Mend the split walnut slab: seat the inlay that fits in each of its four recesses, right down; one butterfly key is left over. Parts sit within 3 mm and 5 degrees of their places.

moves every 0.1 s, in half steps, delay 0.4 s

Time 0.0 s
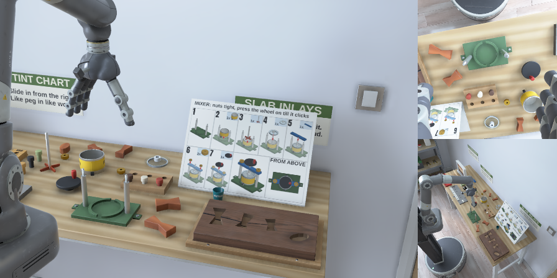C524 R432630585500600500410500545152t500408676i530590678m500590678r470590678e404529496

hold
B505500500
B516500500
B531500500
B544500500
B552500500
B555500500
B553500500
B546500500
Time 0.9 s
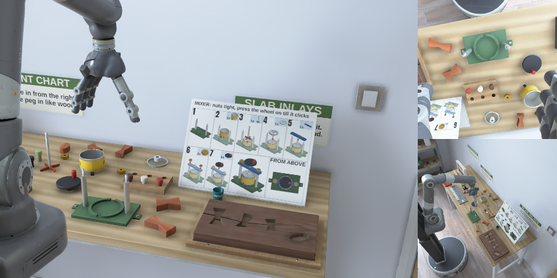C524 R438630596500600500411500545152t500408676i530590678m500590678r470590678e409529507

B535500500
B521500500
hold
hold
hold
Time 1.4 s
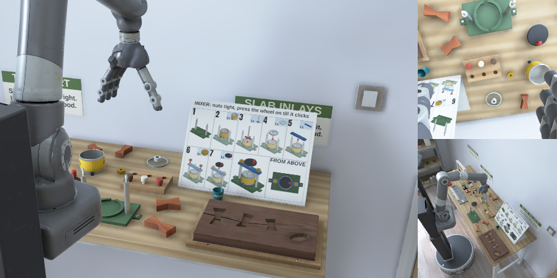C524 R450630622500600500411500545152t500408676i530590678m500590678r470590678e421529531

hold
hold
hold
hold
hold
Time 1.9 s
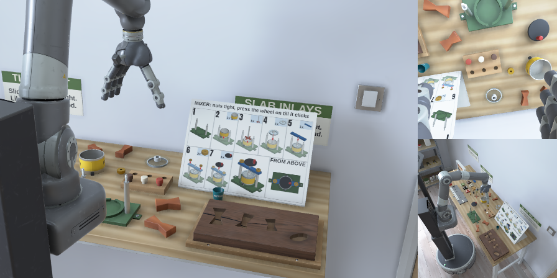C524 R450630622500600500411500545152t500408676i530590678m500590678r470590678e422529532

R502504496t500502500i500498500m500498500r500498500
R504508492t500510500i500489500m500489500r500489500
R507512484500502500500t500511500i500488500m500488500r500488500
R511518475500504500500t500510499i500490499m500490499r500490499
R516528466500510500500t500508499i500490499m500490499r500490499
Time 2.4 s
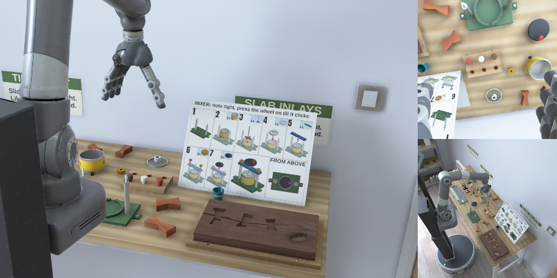C524 R451630621500600500410500545152t500409676i530588678m500588678r470588678e422529532

R516534457500516500500t500507500i500489500m500489500r500489500
R520540449500526500500t500507500i500488500m500488500r500488500
R521544445500538500500t500507500i500488500m500488500r500488500
R523546444500548500500t500508499i500488500m500488500r500488500
R525546442500554500500t500508499i500488500m500488500r500488500
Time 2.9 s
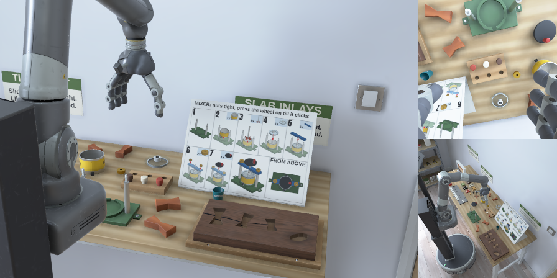C524 R454637613500600500414500551124t500423676i530570678m500570678r470570678e423528529

R525546442500556500500t500509500i500488500m500488500r500488500
R523546444500558500500t500510500i500488500m500488500r500488500
R523546444500558500500t500511500i500488500m500488500r500488500
R525546442500556500500t500511500i500488500m500488500r500488500
R525546442499556498500t500511500i500488500m500488500r500488500
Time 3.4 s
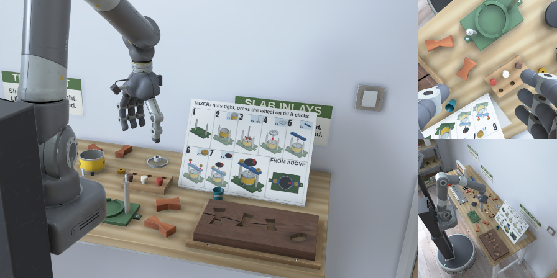C524 R460650598500600500446500584094t500434676i530552678m500552678r470552678e423527523

R523546444499558498500t500511500i500488500m500488500r500488500
R523548444500558500500t500512500i500489500m500489500r500489500
R521550445500556500500t500512500i500495500m500495500r500495500
R521552448500556500500t500512500i500496500m500496500r500496500
R519554452500554500500t500512500
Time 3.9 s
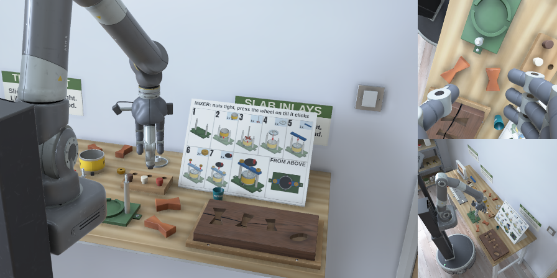C524 R467663582500600500500500600061t500450676i530534678m500534678r470534678e425527523

R519558455499548498500t500505500i500499500m500499500r500499500
R518562459499540498500t500507498i500496499m500496499r500496499
R512560468500528500500t500504500i500499500m500499500r500499500
R510554478502516499500t500505500i500501500m500501500r500501500
R507546486502508499500t500503500i500499500m500499500r500499500
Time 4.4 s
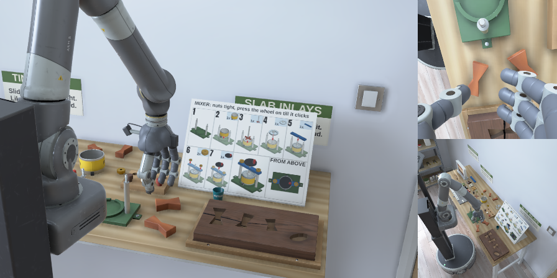C524 R473678568500600500550500587038t500465676i530527678m500527678r470527678e429529530

R502536493500504500500t500512496i500494498m500494498r500494498
R500524497t500501500i500501500m500501500r500501500
R500514500
R500506500
hold
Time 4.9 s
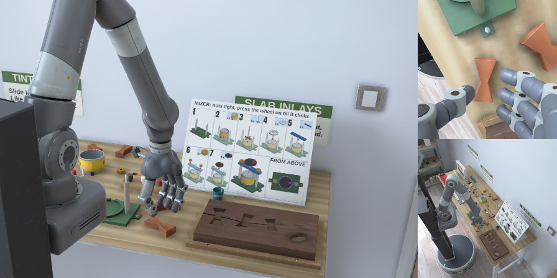C524 R475692562500600500563500577028t500472675i530524677m500524677r470524677e438534541

hold
R502506499
R502516499
R502528499500502500500
R502534499
R500530500
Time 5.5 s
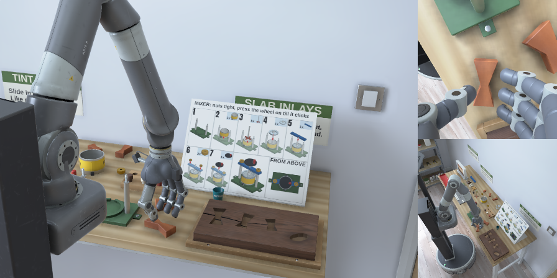C524 R475694562500600500563500577031t500472676i530526678m500526678r470526678e440536543

R500520500
hold
R500502500
hold
hold
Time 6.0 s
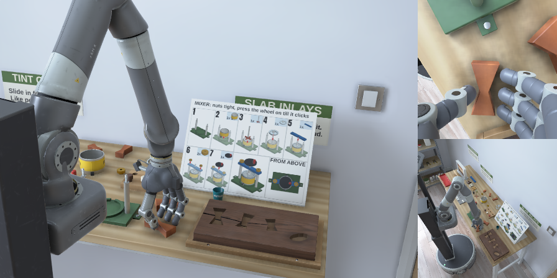C524 R476702562500600500564500577032t500472676i530526678m500526678r470526678e446540548

Rt500503500i500497500m500497500r500497500
Rt500504500i500496500m500496500r500496500
Rt500504500i500496500m500496500r500496500
Rt500504500i500496500m500496500r500496500
Rt500504500i500496500m500496500r500496500
Rt500504500i500496500m500496500r500496500
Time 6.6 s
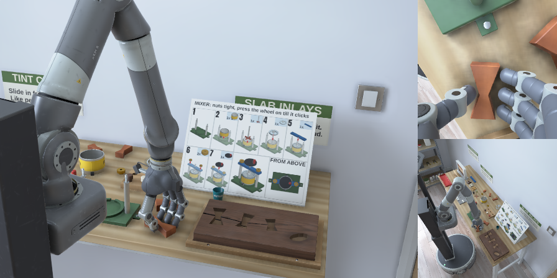C524 R476702562500600500564500577029t500473676i530525678m500525678r470525678e447540548

Rt500499500i500501500m500496500r500501500
Ri500501500m500496500
Rm500496500
Rm500496500
Rm500496500
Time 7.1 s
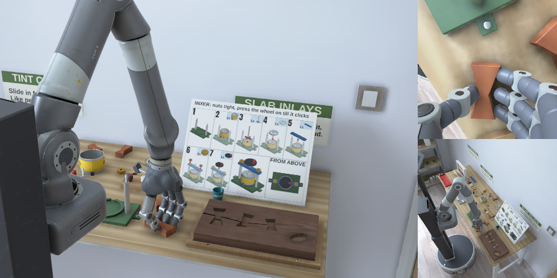C524 R476702562500600500564500577019t500476676i530521678m500519678r470521678e446540547

Rm500496500
Rm500496500
Rm500495500
Rt500503499i500498499m500499499r500499499
Rt500509497i500495499m500498498r500496499
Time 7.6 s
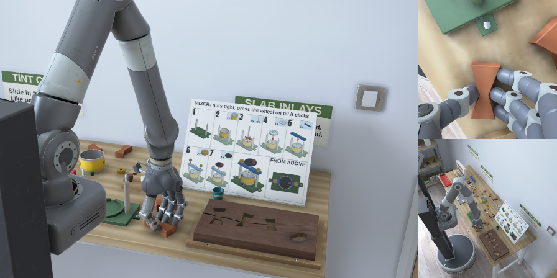C524 R476702562500600500564500577015t500475676i530522678m500513678r470522678e447540548

Rt500514495i500493498m500495497r500493498
Rt500514495m500493497
R500496500i500493498r500493498e490498503
R500484500t500512496
R503468500
R513442500500502500500
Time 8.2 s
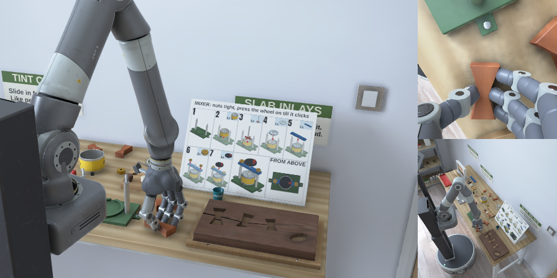C524 R476702562500600500564500577011t500478675i530520678m500512678r470521677e447540548

R530422501500510500500
R559426505500540500500
R589444506499572498500
R611470508497592500500
R617490508498598501500
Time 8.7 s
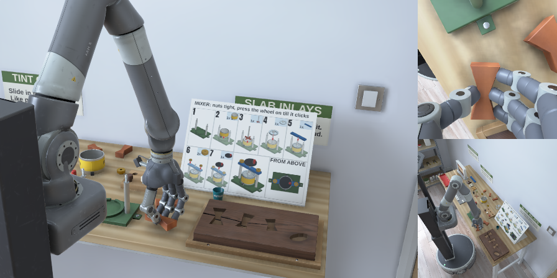C524 R478693562500600500565500576010t500478675i530520678m500511677r470520677e437534540

R610504506500586500500
R596512505502564499500
R566516504500536497500
R538518502500514497500
R514512501
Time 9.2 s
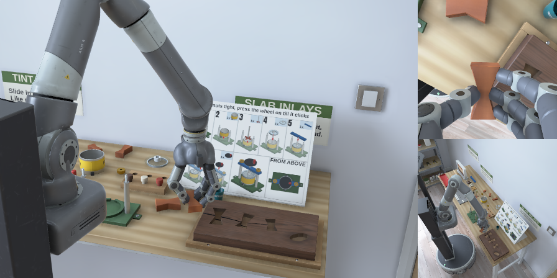C524 R504682564499600500599501511010t500478675i530520678m500511677r470520677e443540550

hold
hold
hold
R498506501
R500514503500500497500
